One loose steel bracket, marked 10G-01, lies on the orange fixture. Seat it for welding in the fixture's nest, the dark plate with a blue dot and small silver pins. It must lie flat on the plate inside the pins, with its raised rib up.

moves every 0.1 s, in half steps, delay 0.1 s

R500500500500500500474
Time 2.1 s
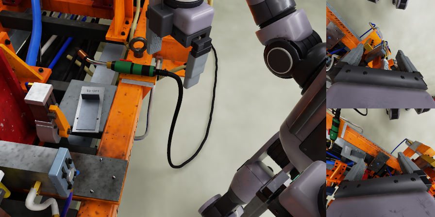C551 R512582341499600500562501422094e539542406 L544583265500600500562500422094e600556229

R493510507499508504500
R481526517496522511500
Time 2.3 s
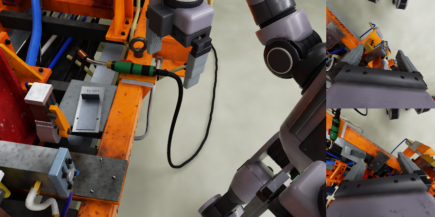C551 R511583341498600500560501420094e539542407 L544583265500600500562501422094e600556229

R475540535491538516500
R479550556487550518500
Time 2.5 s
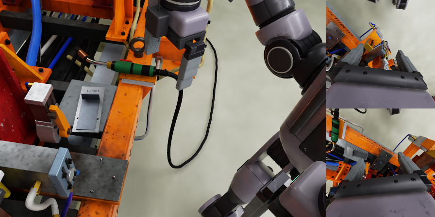C551 R508587345492600497548502413068e539547412 L544583265500600500562501422094e600556229

R487544555487544516500
R493530540490530510500
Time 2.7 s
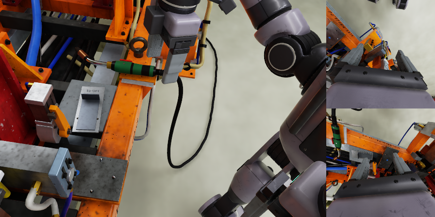C551 R507592351484599494532499405068e540558420 L544583265500600500562500422094e600556229

R497520529495522505500e486578525
R498518527495520505500e487576516
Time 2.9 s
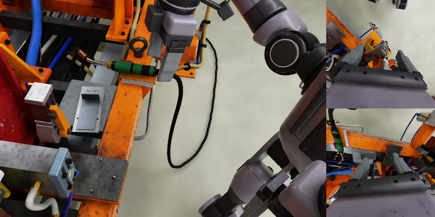C551 R507594355482598492524497403068e538567423 L544583265500600500562501422094e600556229

R496518527495520505500e501556516
R496518527495522505500e528518524
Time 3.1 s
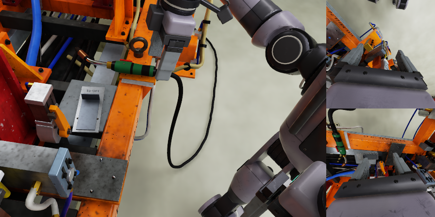C551 R506596357479597491517494402068e538574424 L544583265500600500562500422094e600556229

R493528540490530504500e578478540
R485540555484542503500e611464546
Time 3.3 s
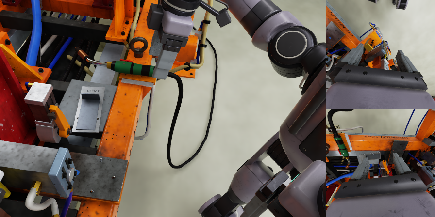C551 R505599361477597490506492401068e545572428 L544583265500600500562501422094e600556229

R474550563480550501500
R461554559477554498500
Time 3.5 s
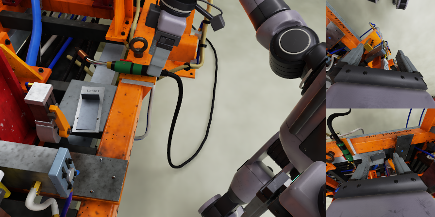C551 R503604368474596488488484402068e557568432 L544583265500600500562501422094e600556229

R449558555477558494500
R441560549478558492500
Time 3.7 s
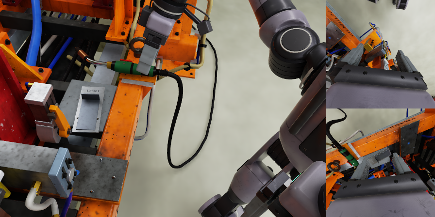C551 R497611374473595484467476409068e563568434 L544583265500600500562501422094e600556229

R434558540480556487500
R428558530479556483500
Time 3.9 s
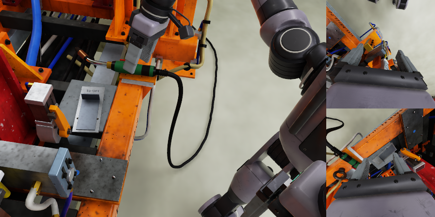C551 R490617379473595482447470420068e561568433 L544583265499600500562501422094e600556229

R425558523483556481500
R426556517484556478500
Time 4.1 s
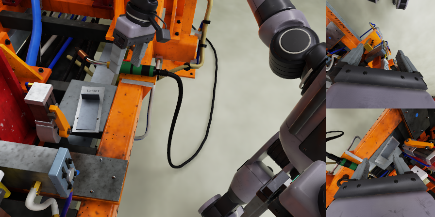C551 R482623382476595481430469435068e556569432 L544583265499600500562501422094e600556229

R427556510485554474500
R428556504487552472500
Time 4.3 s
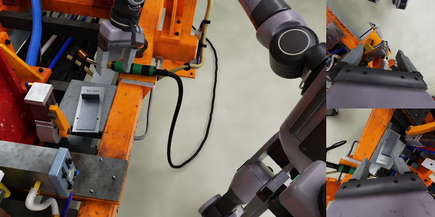C551 R474629384481596479416473453068e548573430 L544583265499600500562501422094e600556229

R433556499491550469500
R441554498495546468500
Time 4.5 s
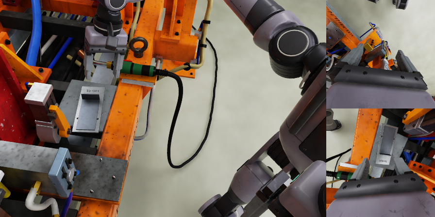C551 R467636384488597478406482472068e539578426 L544583265499600500562501422094e600556229

R455548496497540472500
R470542493498532478500
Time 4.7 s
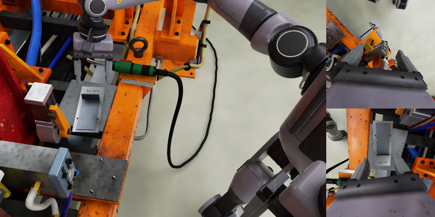C551 R462641384495597478401492487068e532585421 L544583265499600500562500422094e600556229

R485530492499520484500
R493516497499510492500
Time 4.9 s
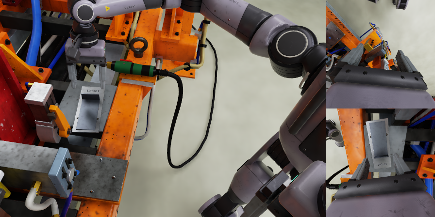C551 R460645383500597478400499495068e528589418 L544583265499600500562501422094e600556229

hold
hold
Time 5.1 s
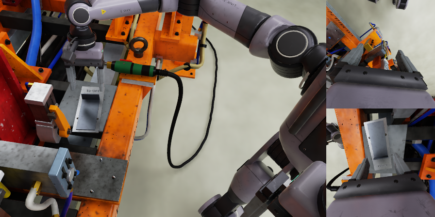C551 R460645383500597477400500497068e528589418 L544583265500600500562500422094e600556229

hold
hold
R501518506
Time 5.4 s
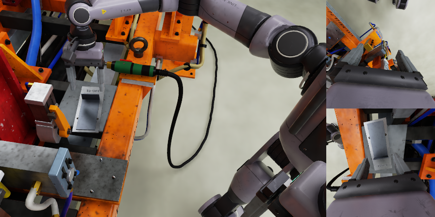C551 R460645383500597477400500497068e528589418 L544583265500600500562500422094e600556229

R502536510
R503548506500502500500
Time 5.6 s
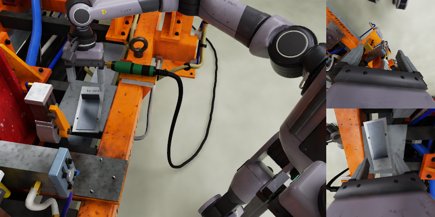C551 R460648384500597477400500497068e528589418 L544583265500600500562500422094e600556229

R502550500
R501540496
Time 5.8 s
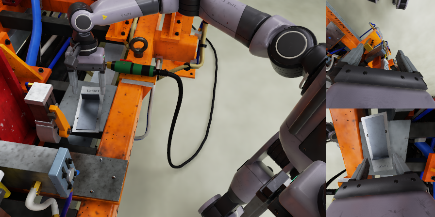C551 R460653384500597477400500498068e528590418 L544583265500600500562500422094e600556229

R500526498
hold
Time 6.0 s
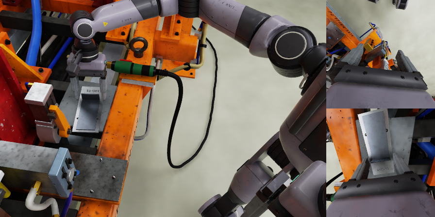C551 R460657384500597477400500498068e528591418 L544583265500600500562500422094e600556229

R500502500
hold
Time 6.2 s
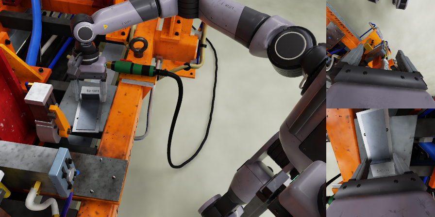C551 R460658384500597477400500498068e528591418 L544583265500600500562500422094e600556229

R500500498500500500460
R500500498500500500460
R500500500500500500460
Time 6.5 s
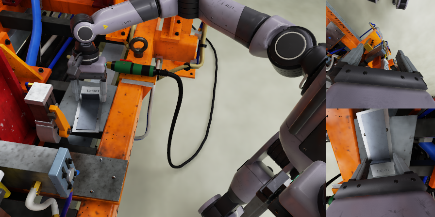C551 R460658384500597477400500498068e528591418 L544583265500600500562500422094e600556229

hold
R500500500500500500460
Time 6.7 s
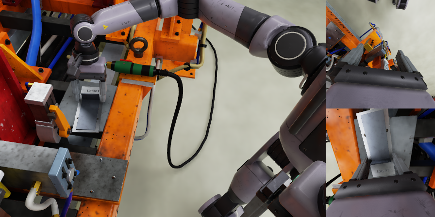C551 R460658384500597477400500498051e528591418 L544583265500600500562500422094e600556229

R500500500500500500490
R500500500500500500490
R500500500500500500490
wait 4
R502488500
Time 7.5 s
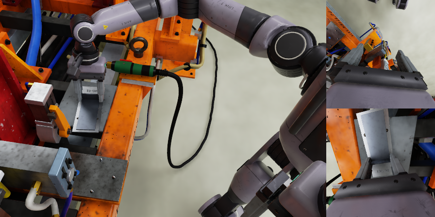C551 R460658384500597477400500498052e528591418 L544583265500600500562500422094e600556229

R504476499500502500500
R511462496498508500500
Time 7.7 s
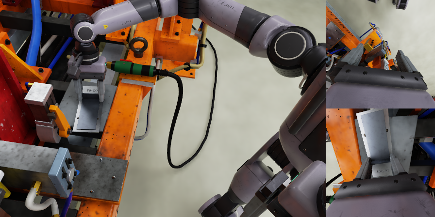C551 R460656384500598478400500498052e528590418 L544583265500600500562500422094e600556229

R519458495498512500500
R517466495498510500500
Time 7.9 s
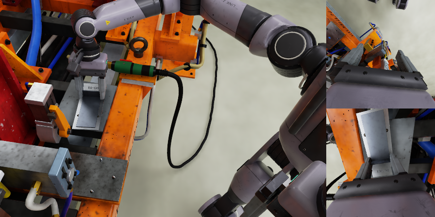C551 R463652383499597478400499503052e530587420 L544583265500600500562500422094e600556229

R510482496
hold
